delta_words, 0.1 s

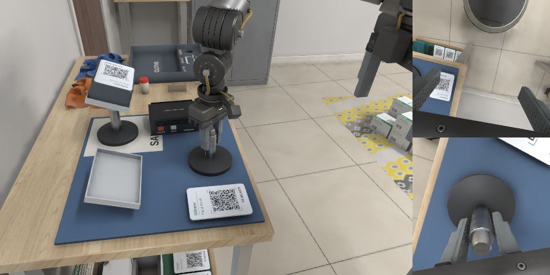R 20 470 618, 0 100 0, -70 0 -72, 32. L 265 223 376, 0 100 0, 18 0 -98, 110. Base. Camera 546, 1 60 80, 100 -2 0

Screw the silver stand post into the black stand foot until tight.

R right 0 tipaway 0 L right 0 B500500500
